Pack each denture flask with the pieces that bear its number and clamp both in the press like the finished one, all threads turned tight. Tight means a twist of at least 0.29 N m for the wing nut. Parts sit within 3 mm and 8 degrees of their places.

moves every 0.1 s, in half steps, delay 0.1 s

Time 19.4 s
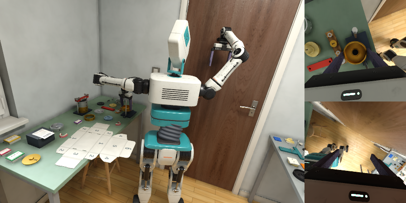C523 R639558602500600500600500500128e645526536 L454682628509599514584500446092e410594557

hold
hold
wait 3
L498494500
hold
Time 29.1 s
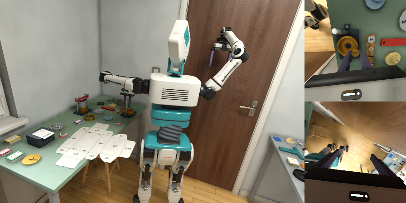C523 R640558601500600500600500500128e645526536 L456681629499600500403499525033e415593570

L516510478
hold
L500500500
hold
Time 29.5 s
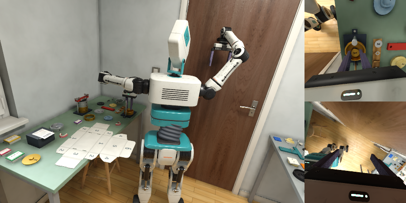C523 R640558601500600500600500500128e645526536 L458682626500600499403500524033e415593569

hold
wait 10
L502518500502502500500
L502534500
L500534500
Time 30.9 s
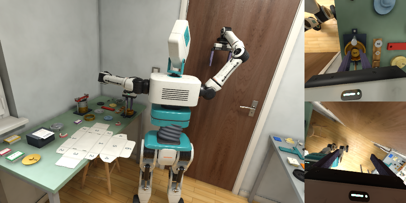C523 R640558601500600500600500500128e645526536 L458686626500600500403500525033e415594570

L500526500
L500514500
hold
hold
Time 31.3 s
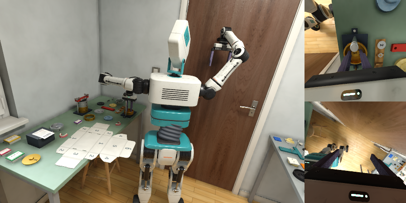C523 R640558601500600500600500500128e645526536 L458689626500600500403500525033e416596570

L500502500500500500510
L500502500500500500507
hold
hold
hold
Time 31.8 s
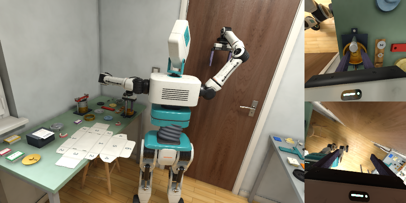C523 R640558601500600500600500500128e645526536 L458689626500600500403500525040e416596570

hold
L500488500500498500500
L500466500500494500500
L490456505500478500500
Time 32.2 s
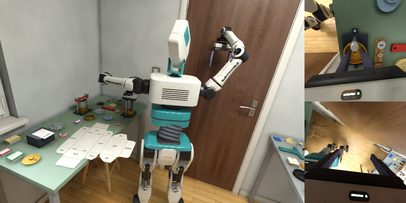C523 R640558601500600500600500500128e645527536 L458686626500600500403500523040e415595569

L475464511500456500500
L463478516498442500500
L458488518498438500500e495490494
L458494518500438500500
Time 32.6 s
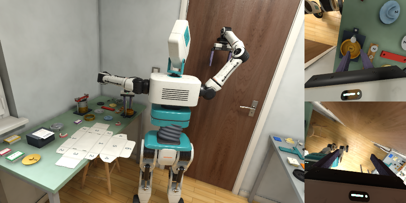C523 R640558601500600500600500499128e645527536 L451680629500600499401500484040e414593567

L456496519500438502500
L455500517500438502500
L458500520500438500500
L458502520500438500500
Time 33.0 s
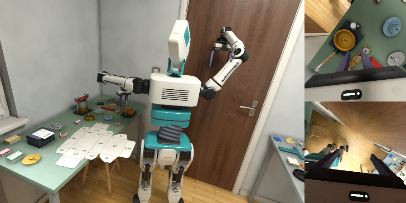C523 R640558601500600500600500500128e645527536 L442679634500600500420500440040e414593567

L458502518500438502500
L458502518502438502500
L458502518502438500500e500496504
L456504519500438500500
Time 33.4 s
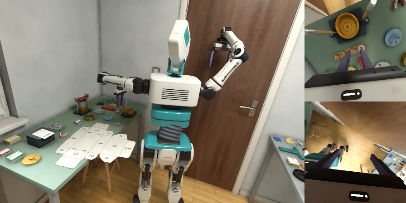C523 R640558601500600500600500499128e645527536 L432680637500600500457500410040e414593567

L456504521500440502500
L458506518500440502500
L458504518500438500500
L458504518500438500500
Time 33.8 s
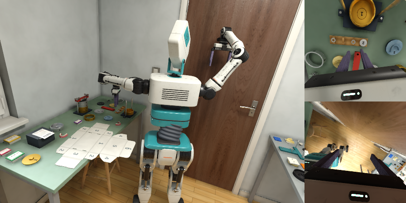C523 R640558601500600500600500500128e645527536 L423681642500600500503500400040e415594570

L456506519500438502500
L456506521500438502500e512502517
L458504518500438500500e512500519
Re500498498 L458504518500438500500e514502521
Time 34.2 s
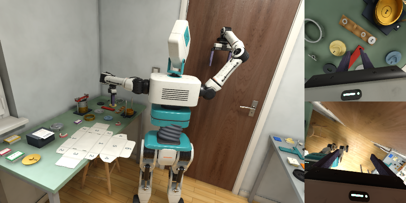C523 R640558601500600500600500499128e645527536 L412682646500600500554499416040e418595574

L456504521500438502500
L458504518500442502500
L461506516500446502500
L473502513500460502500
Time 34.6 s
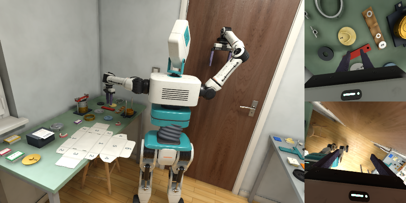C523 R640558601500600500600500499128e645526535 L403683650500600499584500446040e422597580

L488500505500482500500
hold
L500500500
hold
B500500495
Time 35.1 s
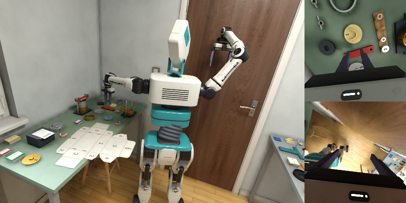C523 R640558601500600500600500500128e645526535 L402683650500600499586500450040e423598581

B502500483
B503500470
L504500504 B503500467
B502500479
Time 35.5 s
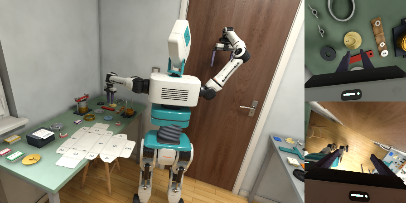C523 R644558596500600500600500493128e646526529 L411683660500600500583499444040e428598591

L496500498
hold
hold
L502500500
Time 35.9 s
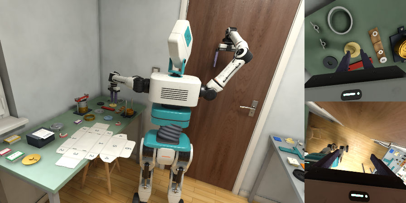C523 R646558594500600500600500491128e646526528 L414683663500600499582500442040e429598592

hold
hold
hold
hold
hold
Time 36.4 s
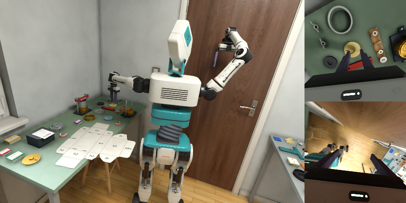C523 R646558594500600500600500491128e646526528 L414683663500600499582500442040e429598592

hold
L498518504500500500489
L497536506500502500500
L498540504
L498530502
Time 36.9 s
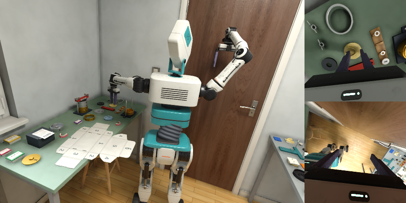C523 R646558594500600500600500491128e646526528 L414689664500600499581499442029e432602594

L498516500
hold
hold
hold
hold
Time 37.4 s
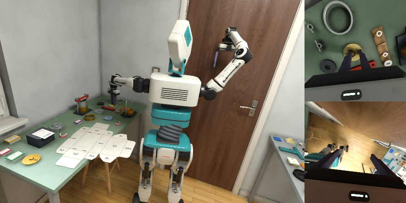C523 R646558594500600500600500491128e646526528 L413691664500600499581500442029e433603595

hold
L500500500500500500484
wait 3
L500490500
L500472500
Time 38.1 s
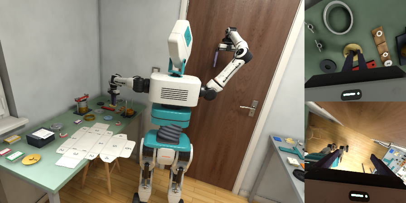C523 R646558594500600500600500491128e646526528 L413691664500600499581500442017e432603595

L508452495500498500500
L520438484500492500507
L533438464500488500500
L547452445500486498500
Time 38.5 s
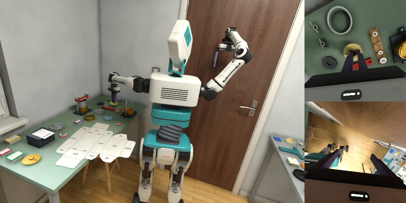C523 R646558594500600500600500491128e646526528 L416680662500600500584500445017e424595587

L557472430500486498500e449474435
L560488423498486498500
L562500423498484498500
L565508427498484498500
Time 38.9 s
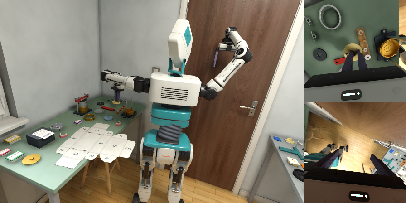C523 R646558594500600500600500491128e646526528 L430675644499600500590501456017e415592572

L574510436498486498500
L581512445498490498500
L582512453498494498500
L578508462
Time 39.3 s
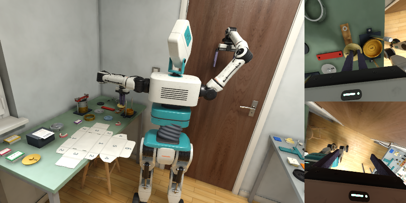C523 R646558594500600500600500491128e646526528 L445677633500600500593500463017e413593568

L567506471
L550504479
L529502487
L512500495
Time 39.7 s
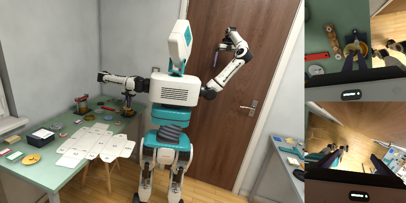C523 R646558594500600500600500491128e646526528 L458678627500600499593500464017e413593570

hold
hold
hold
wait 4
L509506493
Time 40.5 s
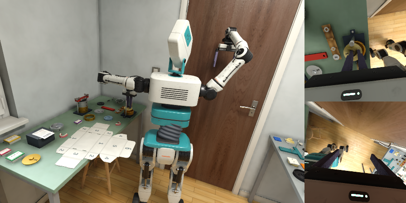C523 R646558594500600500600500491128e646526528 L458678627501600499593499464017e413593570

L519514488e503496508
L513520491
L504522498
L500524498
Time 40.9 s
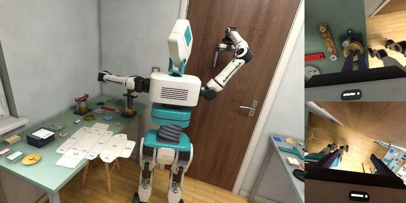C523 R646558594500600500600500491128e647526528 L461682626500600499593499464017e414593571

L500522500
L500512500
hold
L500500500
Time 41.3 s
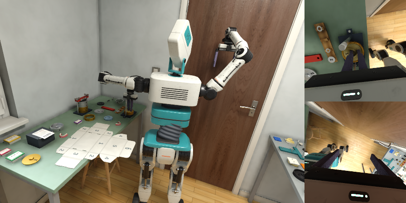C523 R646558594500600500600500491128e647526528 L461685625500600499593499464017e414594572

hold
L500500500500500500510
L500500500500500500508
hold
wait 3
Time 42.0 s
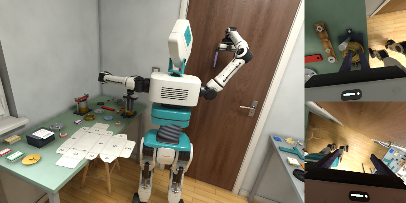C523 R646558594500600500600500491128e647526528 L461685625500600499593499464025e414594572

L498496500
L492478499500498500500
L481458496
L453454491500496500500
